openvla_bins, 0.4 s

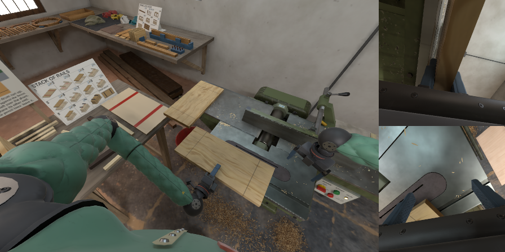R 498 184 691, 1 65 76, 49 66 -57, 110. L 139 208 769, 59 -60 54, 0 -67 -74, 22. Base. Head 16 49. Camera 1580, 0 -65 -76

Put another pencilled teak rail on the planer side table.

128 128 128 128 128 128 254 128 137 137 128 128 128 0 128 128 128 128 128
